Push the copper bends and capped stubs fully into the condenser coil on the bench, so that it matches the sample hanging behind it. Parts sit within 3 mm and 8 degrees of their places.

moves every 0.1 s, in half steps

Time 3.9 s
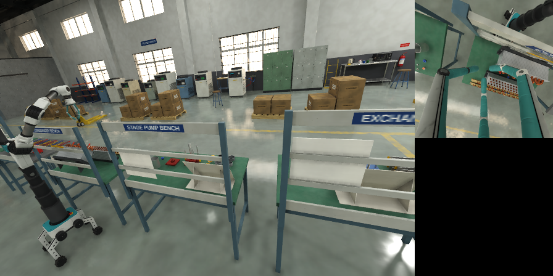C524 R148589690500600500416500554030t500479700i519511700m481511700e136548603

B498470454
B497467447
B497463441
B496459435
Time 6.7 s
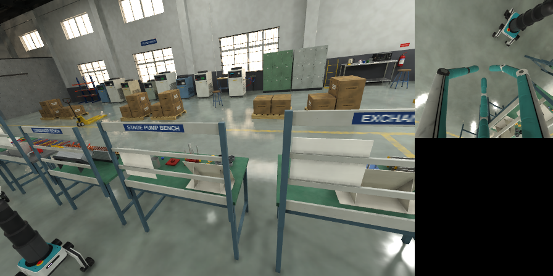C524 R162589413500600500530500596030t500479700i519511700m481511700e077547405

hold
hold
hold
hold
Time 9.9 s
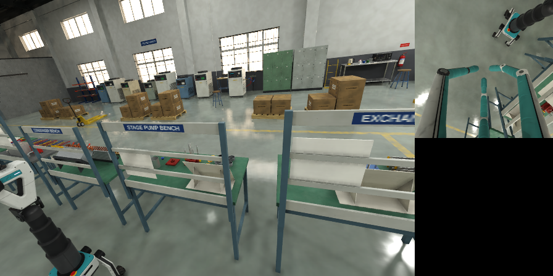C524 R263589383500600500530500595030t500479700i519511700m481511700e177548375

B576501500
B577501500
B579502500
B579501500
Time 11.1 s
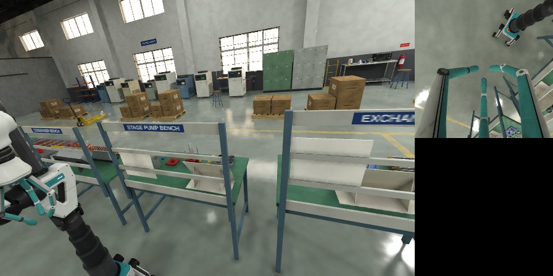C524 R357589356500600500530500595030t500479700i519511700m481511700e271548347

B580502499
B580502499
B579501500
B578501500
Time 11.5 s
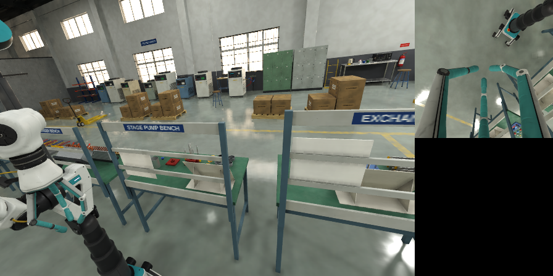C524 R388589347500600500530500595030t500479700i519511700m481511700e302548338

B577501500
B576502500
B574501500
B572501500
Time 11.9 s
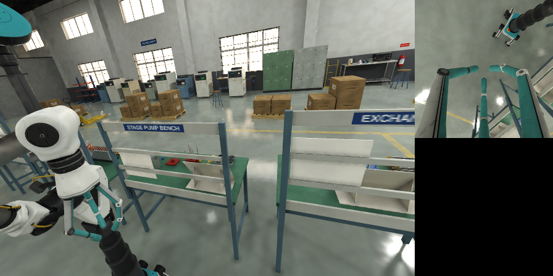C524 R418590338500600500530500595030t500479700i519511700m481511700e332548329

B570501500
B568502500
B566501500
B564501500
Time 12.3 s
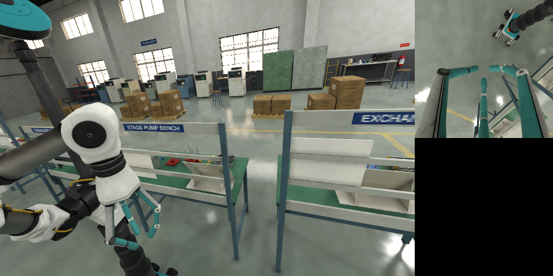C524 R445589330500600500530500595030t500479700i519511700m481511700e359548321

B562501500
B559501500
B556501500
B554501500
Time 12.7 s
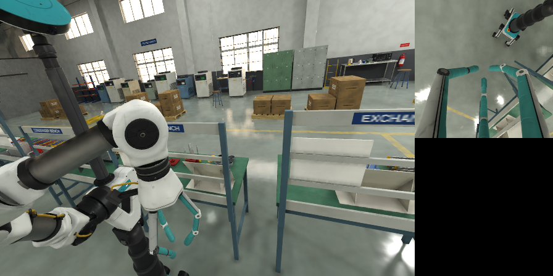C524 R469590323500600500530500595030t500479700i519511700m481511700e383548314

B551501499
B548501499
B545501500
B542501500
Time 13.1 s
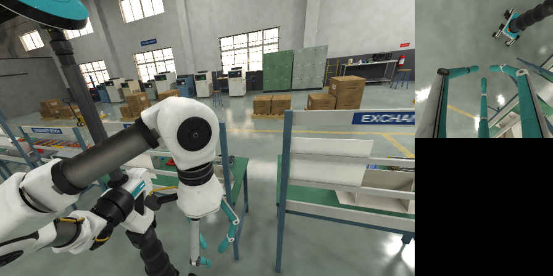C524 R488589317500600500530500595030t500479700i519511700m481511700e402548308

B538501500
B535501500
B532500500
B529500500
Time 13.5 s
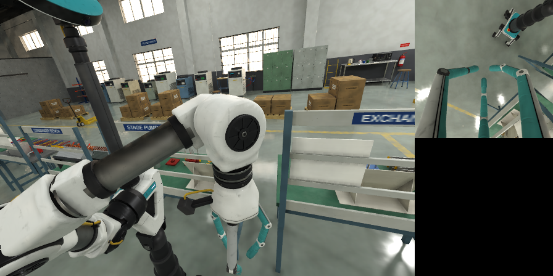C524 R502589313500600500530500595030t500479700i519511700m481511700e416548304

B525500500
B521501500
B517500500
B514500500
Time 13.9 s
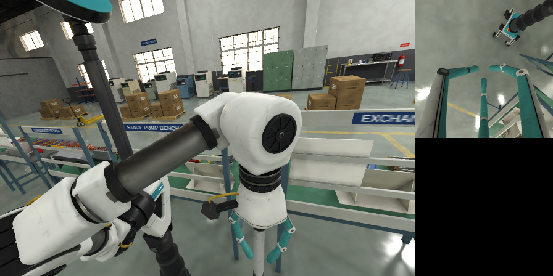C524 R511590310500600500530500595030t500479700i519511700m481511700e425548301

B510500500
B507501500
hold
B502500500
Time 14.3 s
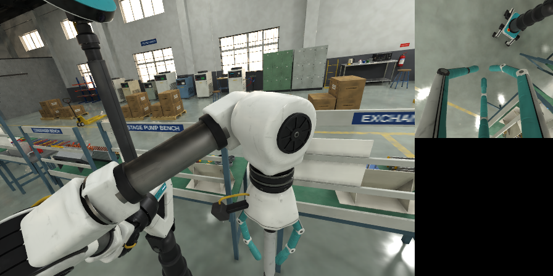C524 R514589309500600500530500595030t500479700i519511700m481511700e428548301

B504500500
B508500500
B512500500
B516500500
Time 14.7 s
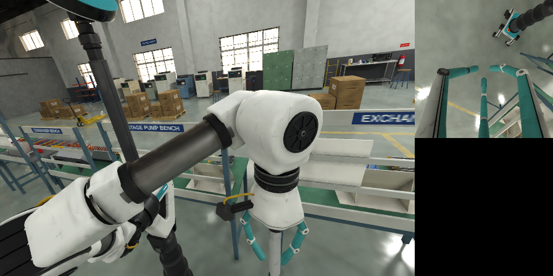C524 R516589309500600500530500595030t500479700i519511700m481511700e431548300

B520500500
B523500500
B526501500
B530501499
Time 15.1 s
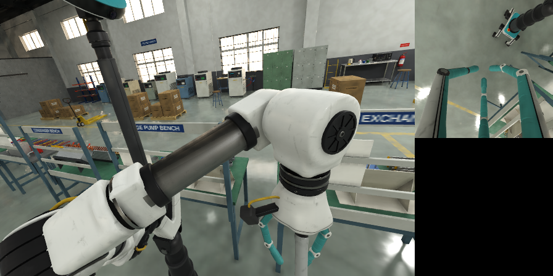C524 R525589306500600500530500595030t500479700i519511700m481511700e439548297

B534501499
B537500500
B540501500
B544501500
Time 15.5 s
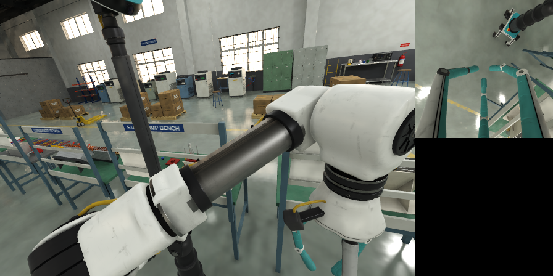C524 R539589302500600500530500595030t500479700i519511700m481511700e453548293

B547501500
B550500500
B552501499
B556501499
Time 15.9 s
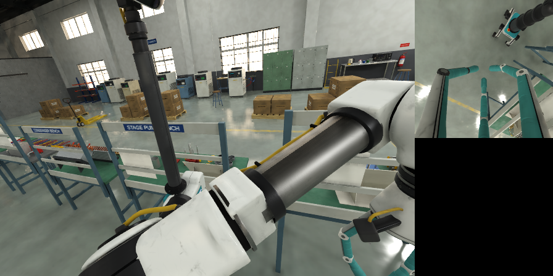C524 R558589296500600500530500595030t500479700i519511700m481511700e472548287

B558501500
B561501500
B563501499
B566501499
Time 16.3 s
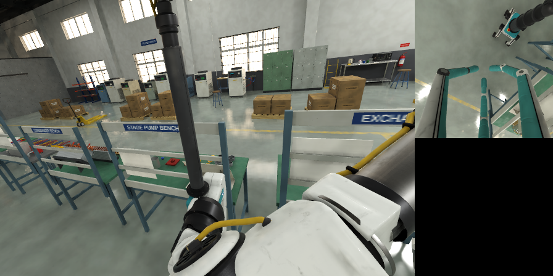C524 R582589288500600500531500595030t500479700i519511700m481511700e496548280

B568501500
B570502500
B571502499
B573501499
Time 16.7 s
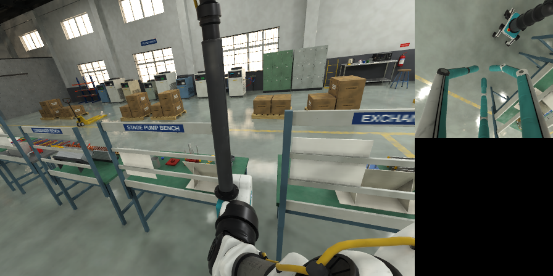C524 R609590280500600500531500595030t500479700i519511700m481511700e523548272

B575501500
B577501500
B578502499
B578501499
